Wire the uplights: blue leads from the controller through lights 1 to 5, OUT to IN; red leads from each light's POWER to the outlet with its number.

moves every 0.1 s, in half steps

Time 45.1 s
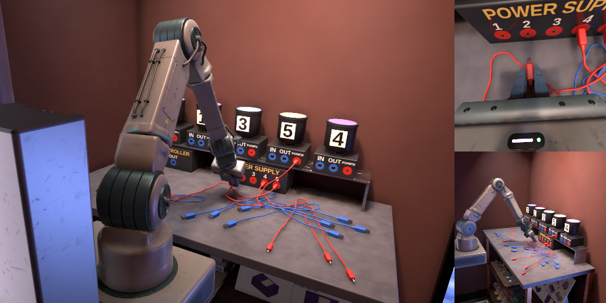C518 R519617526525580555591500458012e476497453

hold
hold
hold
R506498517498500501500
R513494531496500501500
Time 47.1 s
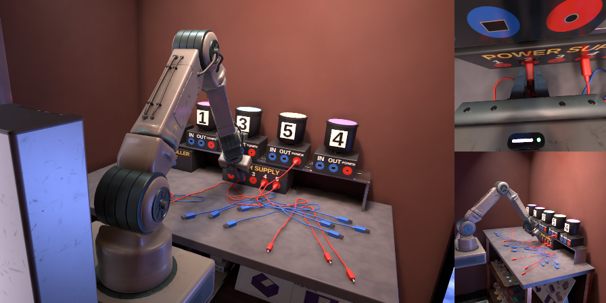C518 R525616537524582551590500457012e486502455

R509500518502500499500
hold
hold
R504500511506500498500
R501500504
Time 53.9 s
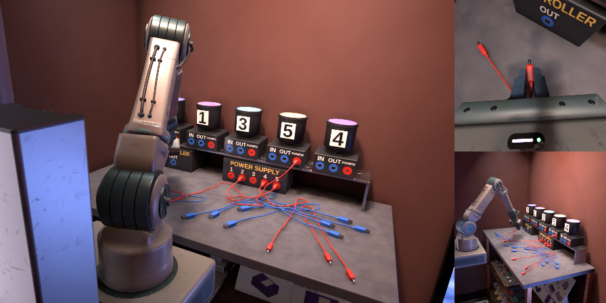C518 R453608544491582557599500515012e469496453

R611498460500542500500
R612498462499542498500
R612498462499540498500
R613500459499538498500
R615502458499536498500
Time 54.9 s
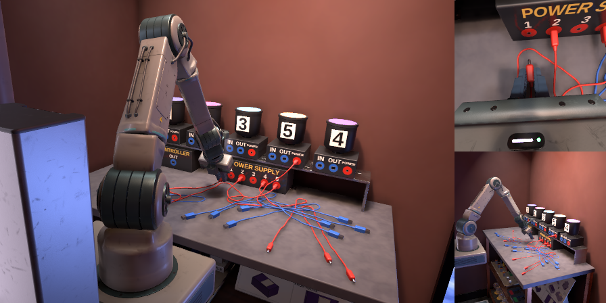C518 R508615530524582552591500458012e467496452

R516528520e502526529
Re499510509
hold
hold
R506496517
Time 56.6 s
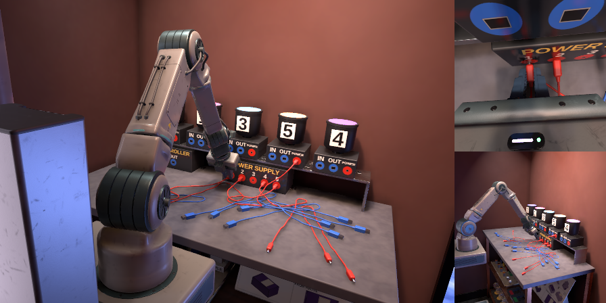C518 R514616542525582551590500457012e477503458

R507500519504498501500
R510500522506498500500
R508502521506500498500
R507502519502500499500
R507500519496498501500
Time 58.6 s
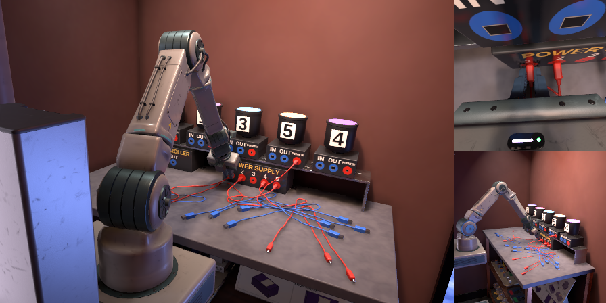C518 R514616543525582552590500457012e477503459

hold
hold
R499498498
R504500499
R499488492
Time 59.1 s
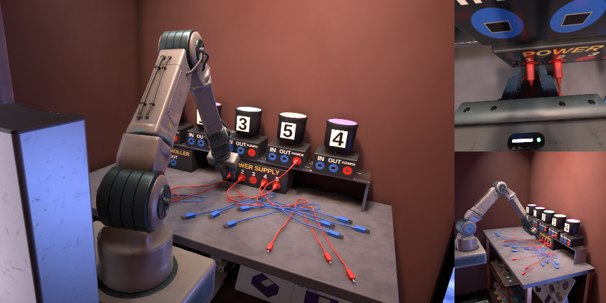C518 R514616542525582552590500457030e477503458

R489468481500498500500
R466450472500490500500
R439444471500480500500
R412456485500470500500
R393478503500460500500
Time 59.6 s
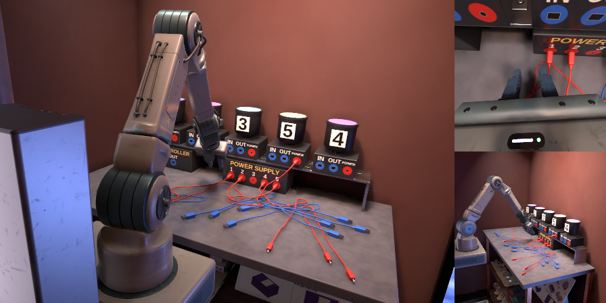C518 R498604537515582555597500474030e476493447

R387496518501454502500
R389506523501452502500
R393510522500448500500
R394510524500446500500e579534518
R396508523501448502500e587546524
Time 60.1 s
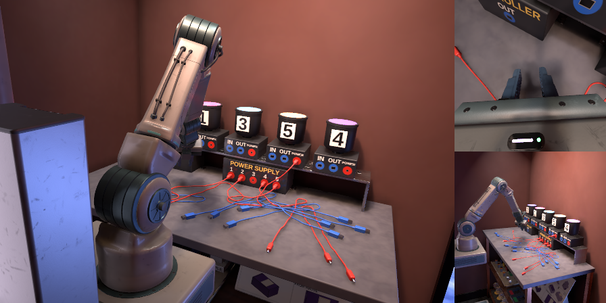C518 R468606543489582556598499521030e488496448

R397506522501448502500e581558530
R393508522501450502500e569568539
R389508521501452502500e553576547
R389508521501456502500e529576551
R390510521501462502500
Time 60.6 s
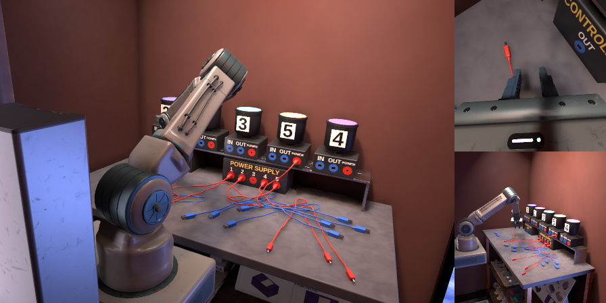C518 R439608549465582545579500561030e503514459

R402510518500472500500
R423508515500484500500
R448504510501492502500
R478502504
R496498501
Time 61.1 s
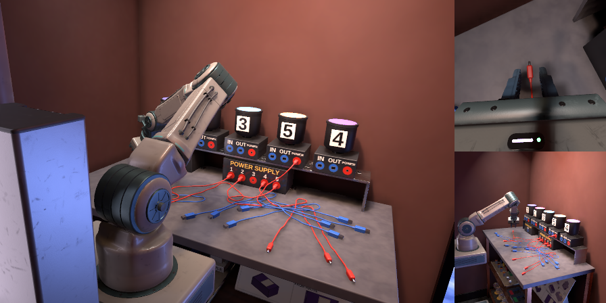C518 R424610553459582541571500570030e498523468

hold
hold
hold
R496526501
R489552504499498498500
R489560506
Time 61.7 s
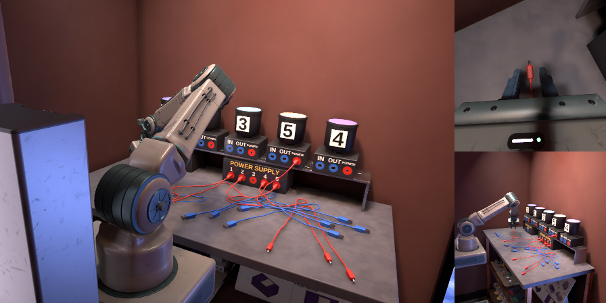C518 R423615553460582540571500571030e496525470

R493550505
R498530501
R500516500
hold
hold
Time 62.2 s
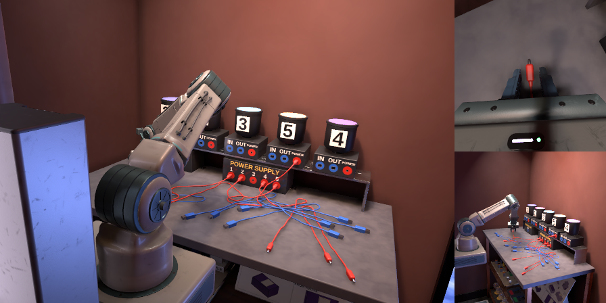C518 R422623554460582541571500571030e494529473

hold
R499502498500500500470
hold
R500502500
hold
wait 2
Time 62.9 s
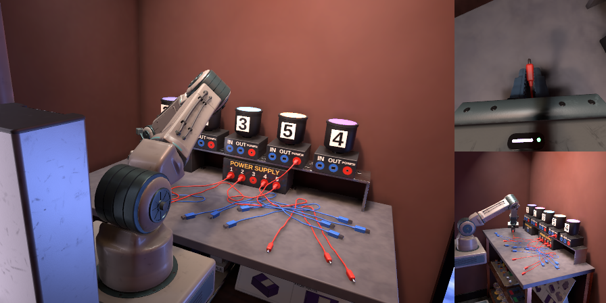C518 R422623554460582541571500571012e493528472

R507476495500502500500
R517450489500506500500
R540430481500518500500e510434456
R561428476498532501500
R576438475498544501500
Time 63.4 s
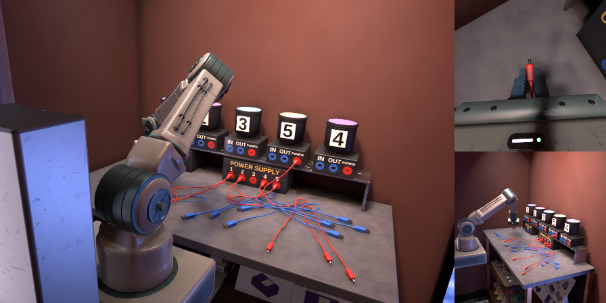C518 R430610550465582546580500560012e494514463

R585454476499552498500
R587466477499554498500
R590472478500556500500
R592474477500558500500
R590472478499558498500
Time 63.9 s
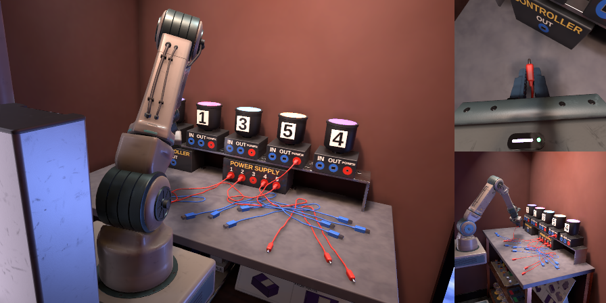C518 R454600543492582557599500513012e474493447

R589472476499558498500
R596472476499556498500e468478469
R601472478499550498500e494484477
R602474487498544501500
R582480509498532501500
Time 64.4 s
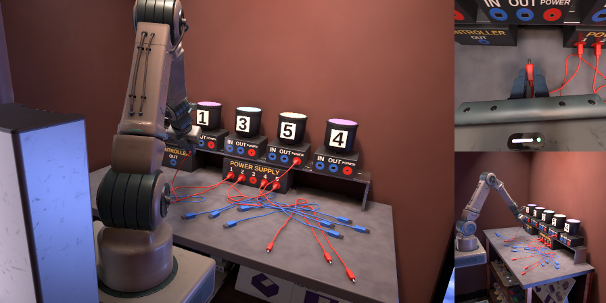C518 R480592537520582554594501465012e468487439

R558488526499518498500
R531498521
hold
R500498500
hold
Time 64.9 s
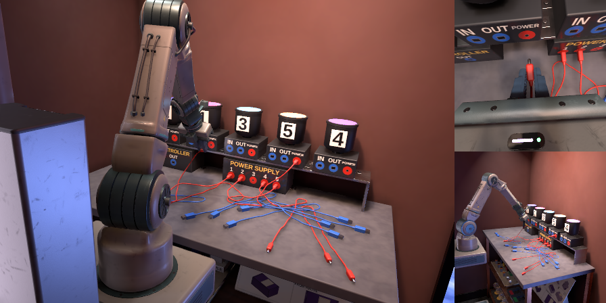C518 R488590541525582552590500457012e470488441

R501500502
R505496515
R513494529
R515496535
R515498531
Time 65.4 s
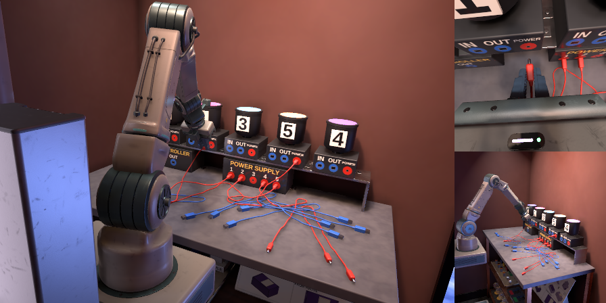C518 R490589546525582552590500457012e473490444

R512498528
R511500524
R508500516
R507498512
hold
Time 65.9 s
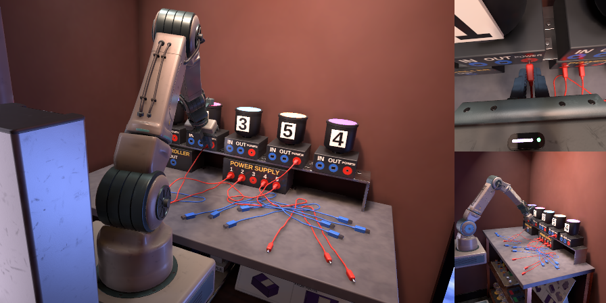C518 R493589551525582551590499457012e476493448

hold
hold
R505500513504500499500
R507500519
R509500520506500498500
R509500520508500499500
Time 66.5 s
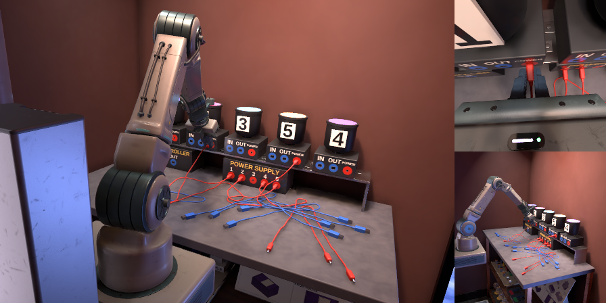C518 R493589552525582552590499457012e475494449

R509500518503500501500
R509498518497500503500
hold
R509498518502500499500
hold
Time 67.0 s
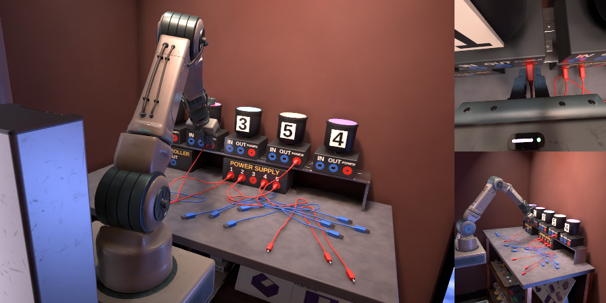C518 R493589552524584549590500457012e478495449

hold
R503500509506500498500
R501500502508500497500
R499500498
R499498496
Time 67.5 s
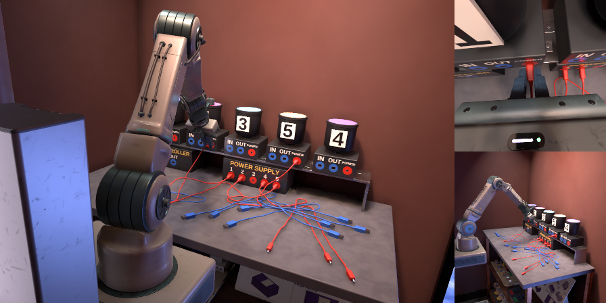C518 R493589552525582552590500457012e476493448

hold
R499498496
hold
hold
R497498497500500500518
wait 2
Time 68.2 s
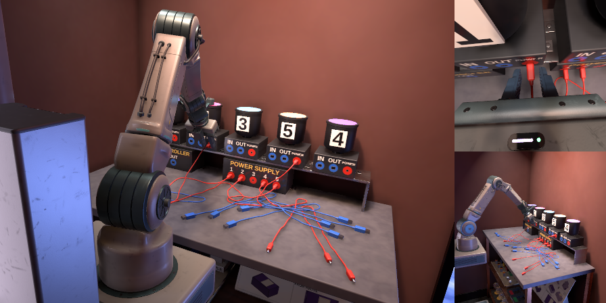C518 R493589552525582552590500457030e475493448

hold
R499490492500498500500
R494468477500496500500
R491456457500486500500
R493458439500468500500
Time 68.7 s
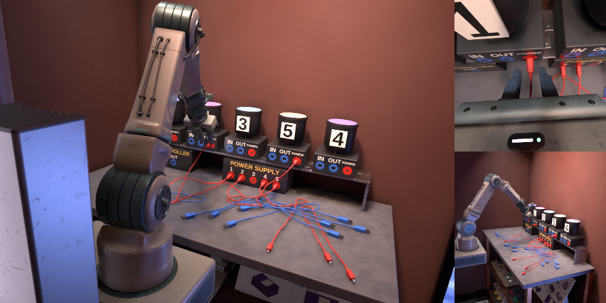C518 R491584547522582553592500462030e476489441

R501472432500456500500
R507492438501452502500e563482434
R511506447499452503500e572496446
R512514451498452501500e585506454
R515518452500450500500e597516456
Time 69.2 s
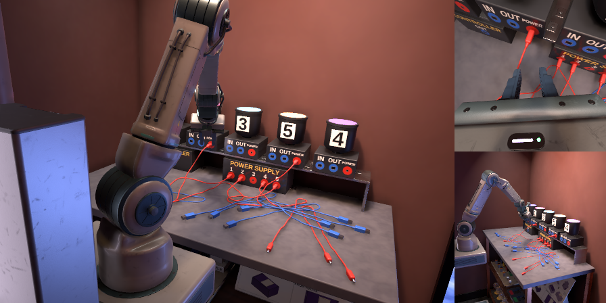C518 R493582531498582557600500504030e493485424

R515520452500446500500e612532457
R515520454501442502500e624548455
R515520452501440502500e622562456
R515520452503440501500
R515520452502440499500
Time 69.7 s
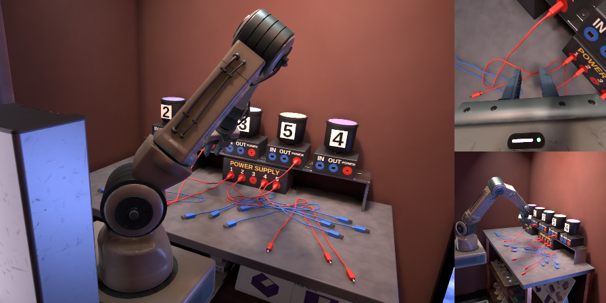C518 R496588517468582548584500555030e524498412

R515522452500440500500
R515522452500440500500
R515522452500440500500
R516522450500442500500
R516522450499442498500
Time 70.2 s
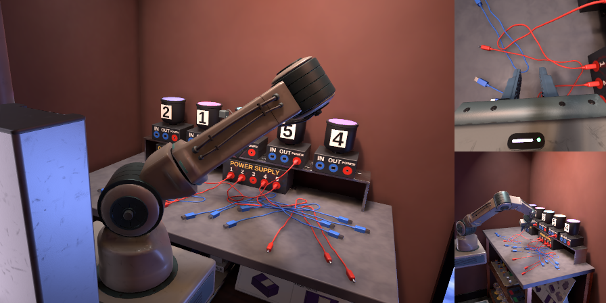C518 R500593504447582524541500591030e542517407

R518524449499440498500
R520524448498440501500
R523524445498442501500
R524524442499442498500
R523526441499440498500
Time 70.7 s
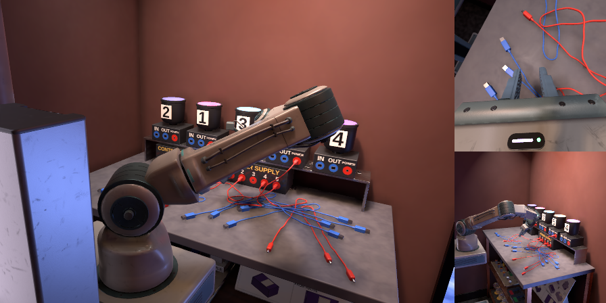C518 R506600489443582492486500599030e549529409

R526528437500442500500
R530530432500444500500
R535530428499446498500
R533530433499460498500e513520478
R530528442500476500500
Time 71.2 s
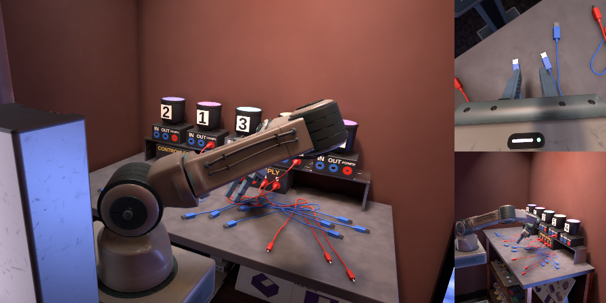C518 R514608471454582466441500581030e552535406

R520518461500488500500
hold
R499500498
R500500500
R500502500500500500500
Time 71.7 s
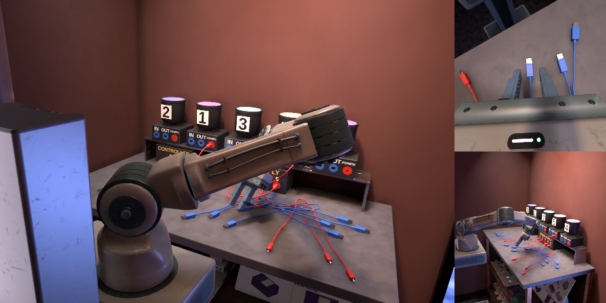C518 R517610465456582464437500577030e553536403

R496518495
R489542487500498500500
R489554487
R493554492
R496538495
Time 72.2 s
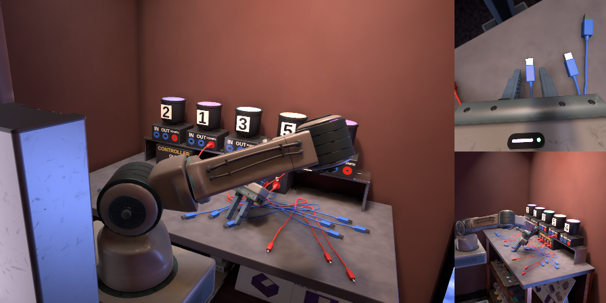C518 R515622463456582463436500577030e554541404

R497520499
hold
R500504500
R500504500500500500470
hold
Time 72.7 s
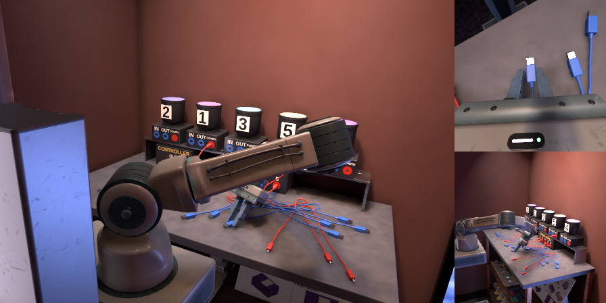C518 R515623463456582463436501577015e555541404

hold
hold
R497504503
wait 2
R503478508500502500500
R502452516500506500500
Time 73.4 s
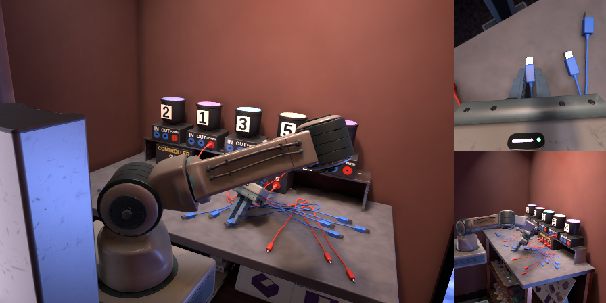C518 R515620464456582463437501578015e554541404

R487434535500518500500e490472502
R468432552501530502500
R445448567501542502500
R430468572500550500500
R425482570500554500500
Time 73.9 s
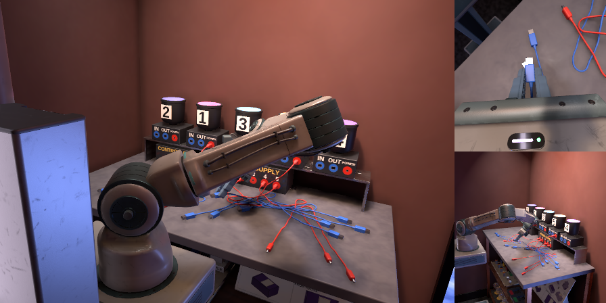C518 R503606480446582481468501595015e551532408

R428488565501556502500
R431490561501556502500
R435490562501556502500
R441492560500558500500
R445494558500558500500
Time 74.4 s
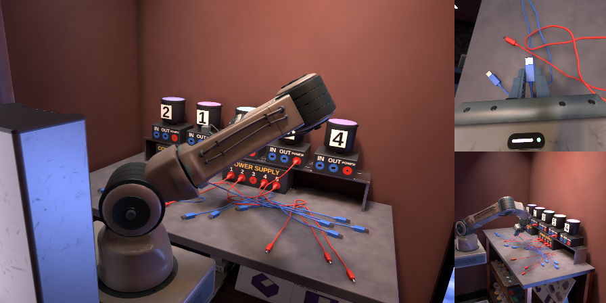C518 R485604497444582511520501598015e545523413

R446494558502558499500
R449494559503558501500
R453494559501558502500
R455494559500558500500
R456496561499558498500
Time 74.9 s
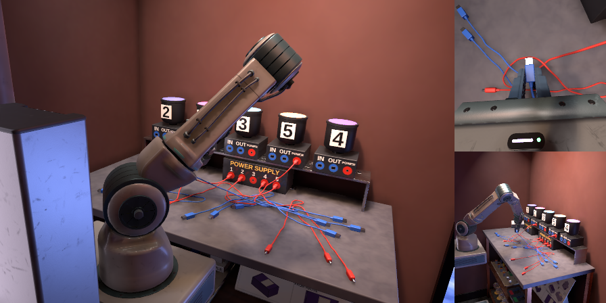C518 R472602513458582539569500573015e528505423

R460498559500558500500
R465496555500552500500
R469496550499546498500
R472498546499542498500
R475498543500538500500
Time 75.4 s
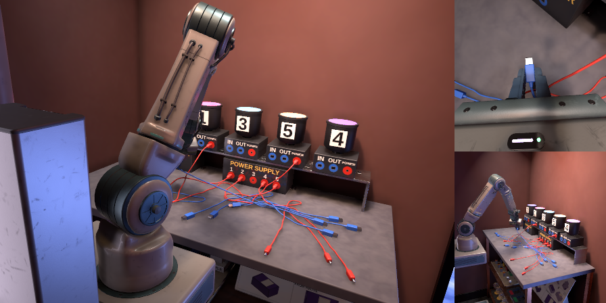C518 R463602528480582554594500535015e494491437

R478498538500534500500
R479498535499534498500
R478498538499534498500
R476498539499532498500
R476500539499532498500e399512520
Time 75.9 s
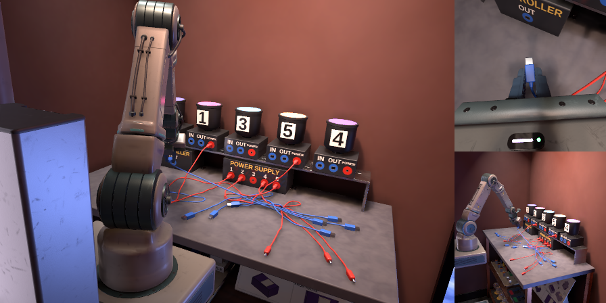C518 R457600539497582557600501505015e465489443

R473502544499534498500e397522522
R468510558500542500500e379540531
R458518566500546500500e373558536
R464542564499546498500e382578545
R474562556501540497500
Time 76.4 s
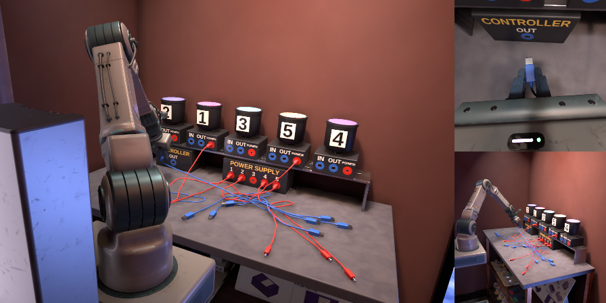C518 R448606554519582554594500467015e436502453

R491572539502528499500
R503564520500516500500
R506538506
hold
hold
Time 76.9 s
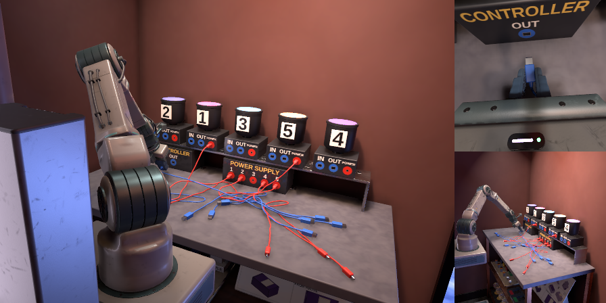C518 R448617559525582552591500458015e426514460

hold
R506498517
R512496532500502500500
R516498537
R513500531
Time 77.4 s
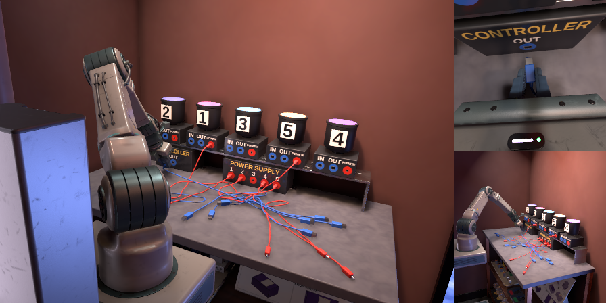C518 R451616565525582552590500457015e429517463

R512500528
R511500524
R509500520
R509500518
R507500512
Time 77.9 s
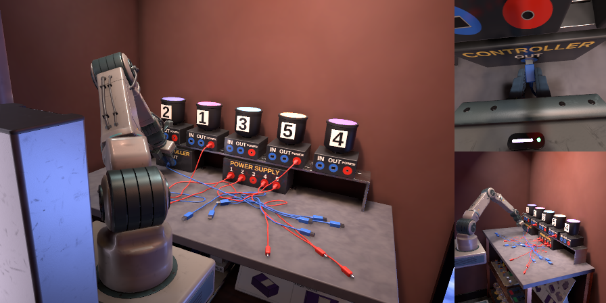C518 R453616570525582552590500457015e433520467

hold
hold
R506502511
R508502516504500499500
R509502520506500498500
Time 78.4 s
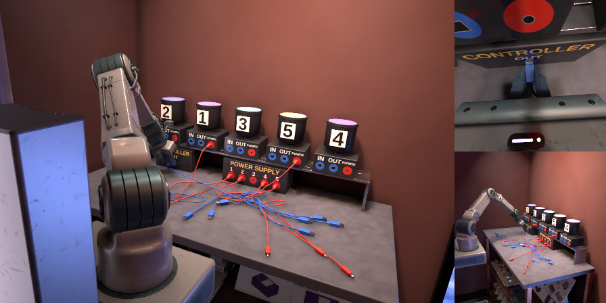C518 R453616570525582552590499457015e433520467

R511502524
R511502524503498501500
R510500522499498503500
R506500517497500503500
hold
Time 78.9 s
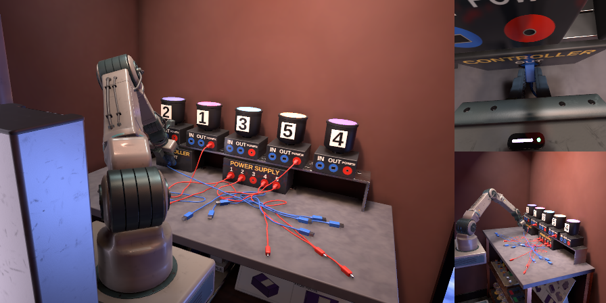C518 R453616571524584549590500457015e436521468

hold
R505502509506500498500
R503502501
R499500498
R501500496
